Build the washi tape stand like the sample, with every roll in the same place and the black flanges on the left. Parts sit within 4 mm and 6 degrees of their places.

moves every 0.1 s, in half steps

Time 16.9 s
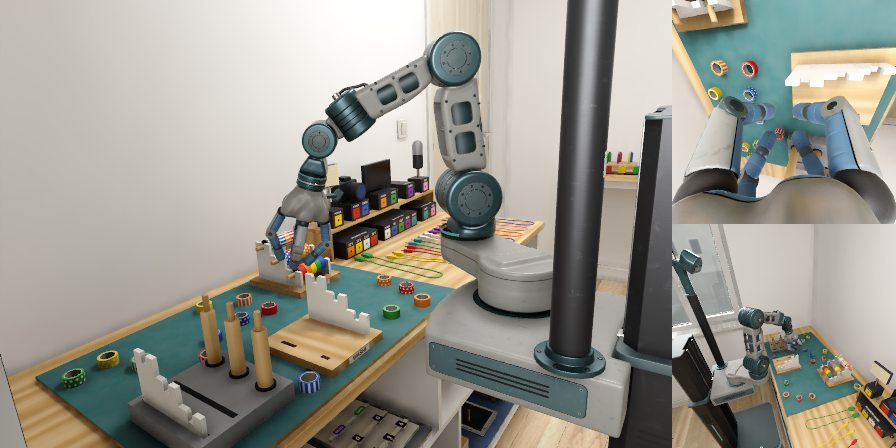C515 R466579487470595508505510401039t500471658i529500657m500529658r471500658e550485482

R395512465481504507500
R396518466481504507500
R393522464481504507500
R395526465480504508500
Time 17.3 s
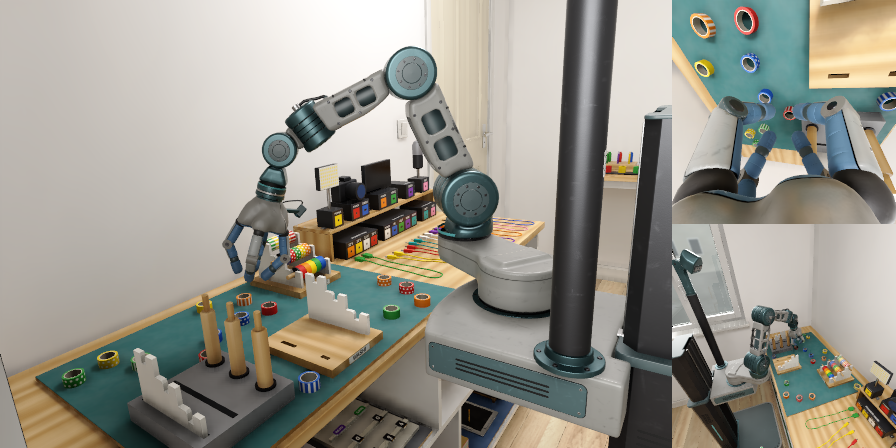C515 R441583479467594495502495400039t500471658i529500657m500529658r471500658e530490482

R398528465481504509500
R399532467481504509500
R396534464480504508500
R396532466480506508500
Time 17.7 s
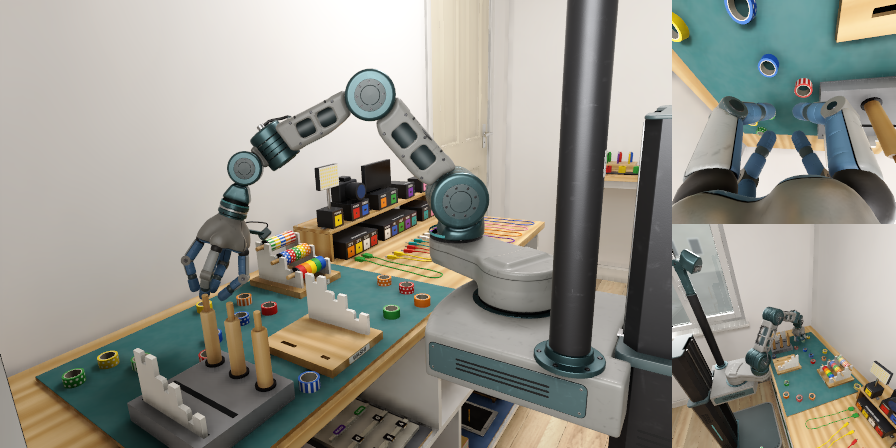C515 R419589471462591483499481402039t500471658i529500657m500529658r471500658e511498482

R396532466481506509500
R398532465481504509500
R396534464481504507500
R399532467481506507500
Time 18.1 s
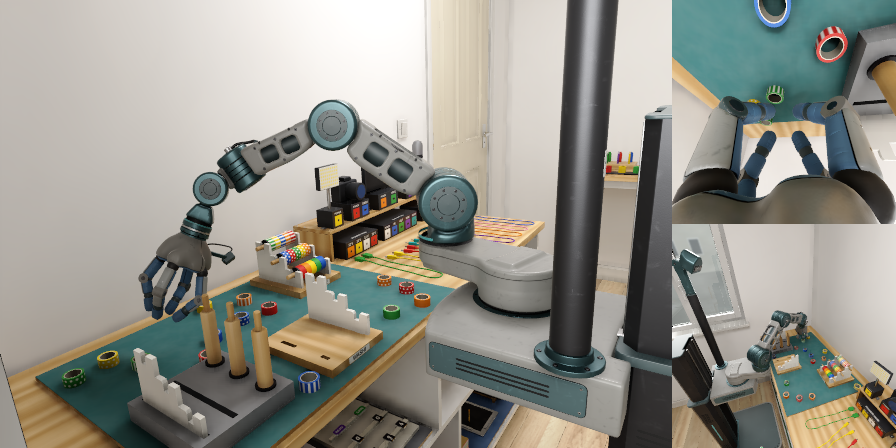C515 R397596464457586473497468405039t500471658i529500657m500529658r471500658e493511481

R405530467483504508500
R420526471486504508500
R441520479489504505500
R465510489493502504500
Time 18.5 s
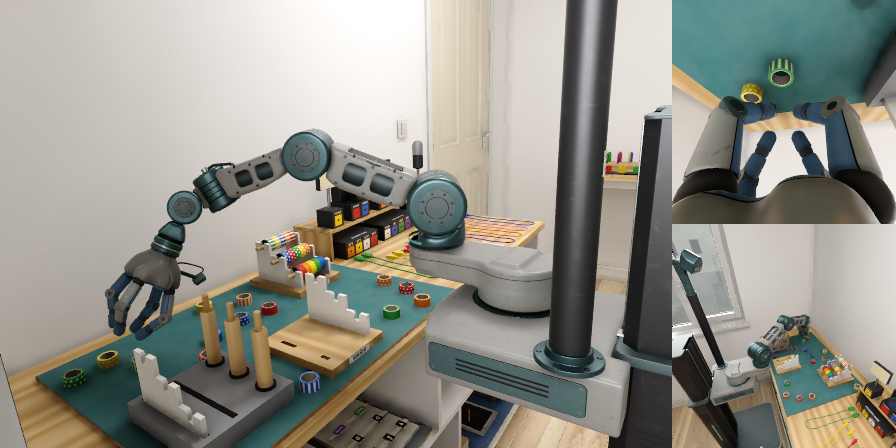C515 R382601458454582466496459409039t500471658i529500657m500529658r471500658e480524480

R486504497
hold
hold
hold
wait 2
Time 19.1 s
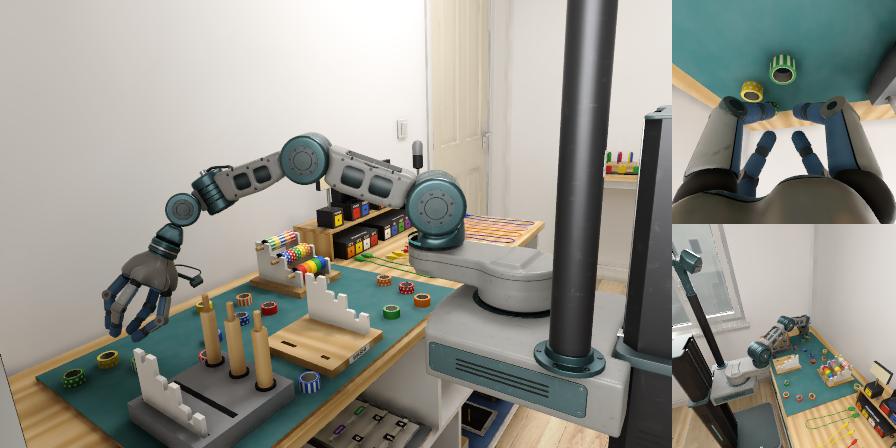C515 R381601458453581465496459409039t500471658i529500657m500529658r471500658e479526480

hold
R499516501t500488500i511500500m500512500r488500500
R499534501t500484500i516500500m500516500r484500500
R500552503i514500500
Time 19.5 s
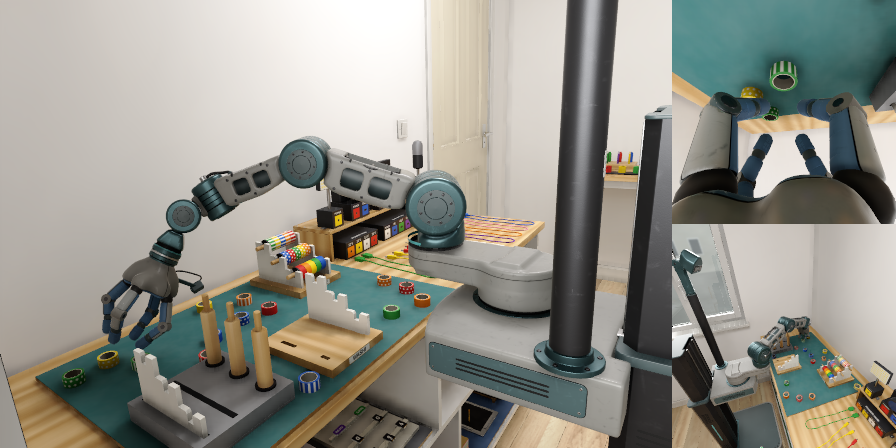C515 R381606458453581465496459409062t500459658i540500657m500540658r460500658e478528480

R501558501
R501552501
R500538500
R500520500
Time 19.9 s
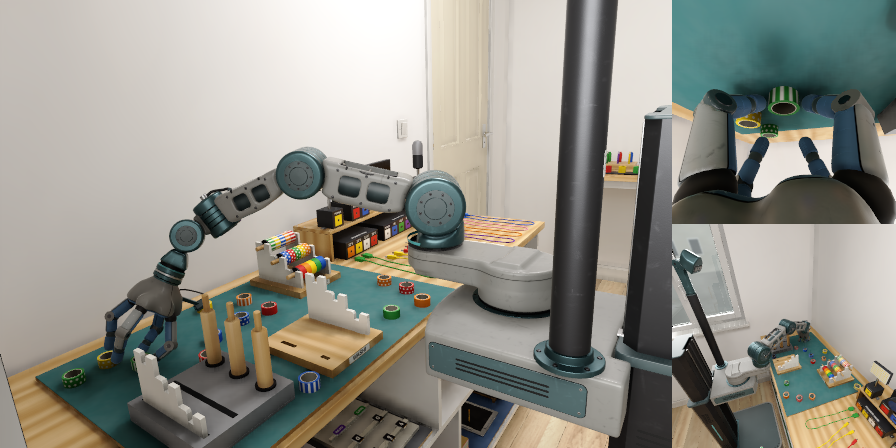C515 R381616459453581465496459409071t500455658i545500657m500545658r455500658e476533480

hold
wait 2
R500500500
Rt500506500i494500500m500494500r507500500
Rt500502499i497500499m500497499r503500499
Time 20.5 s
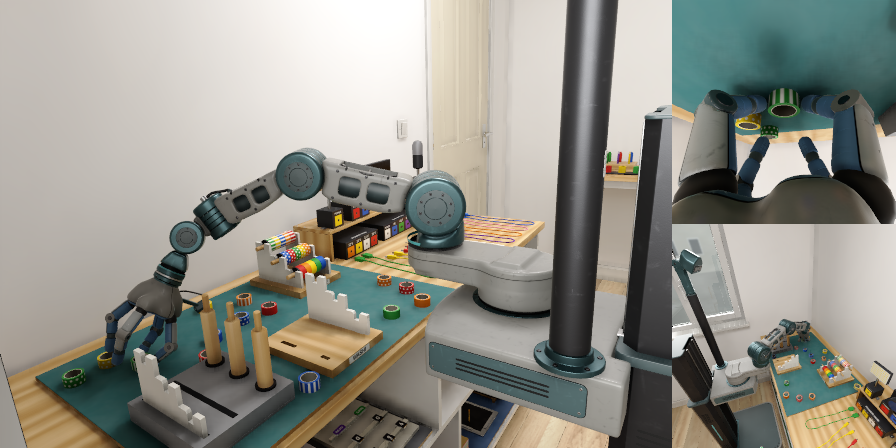C515 R381616459453581465496459409066t500458658i542500657m500543658r458500658e476533480

Rt500505499i492500498m500492498r508500498
Rt500505500i495500500m500495500r506500500
Rt500504501i497500501r504500501
Rt500498501i503500501m500497501r503500501
